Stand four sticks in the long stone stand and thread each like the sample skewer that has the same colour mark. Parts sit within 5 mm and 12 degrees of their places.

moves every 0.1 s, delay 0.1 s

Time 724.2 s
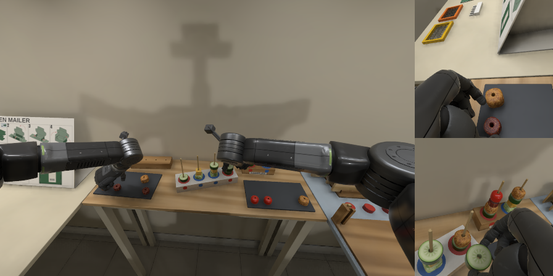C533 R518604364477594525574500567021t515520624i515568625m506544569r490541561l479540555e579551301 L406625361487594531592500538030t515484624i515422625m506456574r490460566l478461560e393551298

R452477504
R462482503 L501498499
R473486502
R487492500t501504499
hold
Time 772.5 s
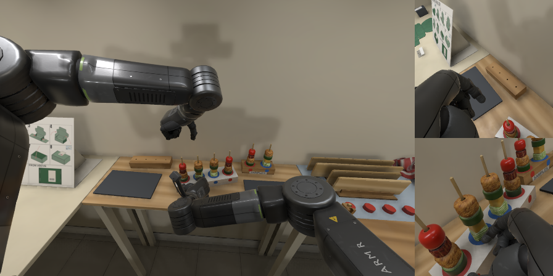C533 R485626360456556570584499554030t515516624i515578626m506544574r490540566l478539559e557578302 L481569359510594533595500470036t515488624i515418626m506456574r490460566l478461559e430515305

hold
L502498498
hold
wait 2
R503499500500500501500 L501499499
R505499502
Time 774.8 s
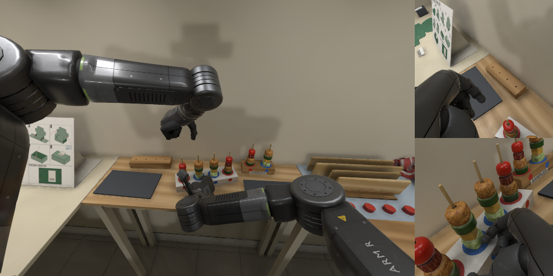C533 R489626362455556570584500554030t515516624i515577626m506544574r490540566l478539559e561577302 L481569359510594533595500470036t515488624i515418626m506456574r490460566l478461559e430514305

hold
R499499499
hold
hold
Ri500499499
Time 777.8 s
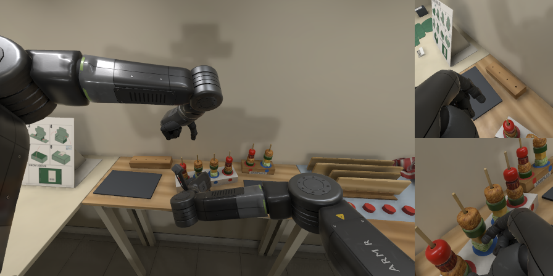C533 R486622362455556570584500554029t515516624i515576625m506544574r490540566l478539559e560576303 L481569359510594533595500470036t515488624i515418626m506456574r490460566l478461559e430515305

R508494486
R511489481500499499500
R516484474497496497500e520478502
R521481468494493495500e527471501
R523479466491491494500e533469499
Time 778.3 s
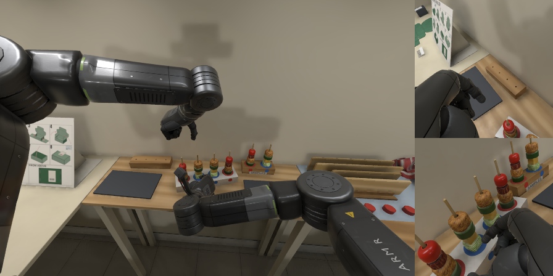C533 R491617353454559567582499557030t515516624i515578626m506544574r490540566l478539559e568569303 L482569359510594533595500470036t515488624i515418626m506456574r490460566l478461559e430514305

R522480467491490494500e532475496
R517484474492491494500e525479496
R512488481494494495500
R506494490
R502497496499499499500
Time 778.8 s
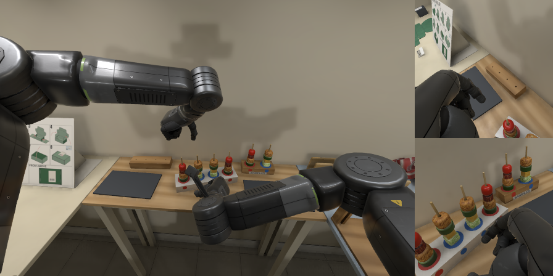C533 R500610340452570553574500567030t515516624i515578626m506544574r490540566l478539559e579560302 L481569359510594533595500470036t515488624i515418626m506456574r490460566l478461559e430515305

hold
hold
hold
hold
hold
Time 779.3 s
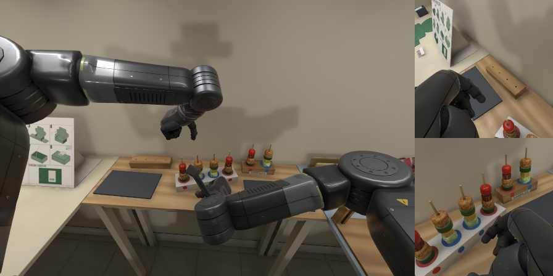C533 R500610340452571552574500568030t515516624i515578626m506544574r490540566l478539559e579560302 L481569359510594533595500470036t515488624i515418626m506456574r490460566l478461559e430515305

hold
hold
hold
hold
hold
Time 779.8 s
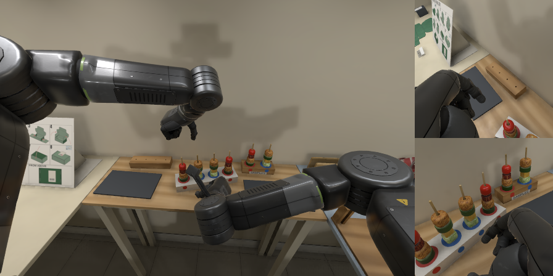C533 R500610340452571552574500568030t515516624i515578626m506544574r490540566l478539559e579560302 L481569359510594533595500470036t515488624i515418626m506456574r490460566l478461559e430515305

done
